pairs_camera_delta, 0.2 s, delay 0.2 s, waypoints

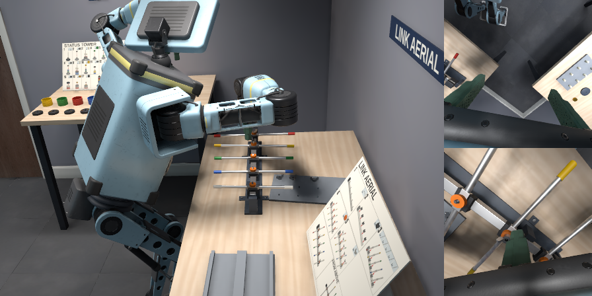R 102 -45 1712, 7 89 45, -75 -25 61, 0. L -216 -407 1893, 7 89 46, -43 -39 81, 110. Base. Camera 1628, -7 -89 -46

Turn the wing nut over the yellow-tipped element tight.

R: position x=+44 y=-2 z=-4 rotation rx=-1.9 ry=-26.6 rz=-13.8 | L: position x=+0 y=+1 z=+0 rotation rx=+0.0 ry=+0.0 rz=+0.0 | base forward=+0 left=+0 turn_left=+0.0
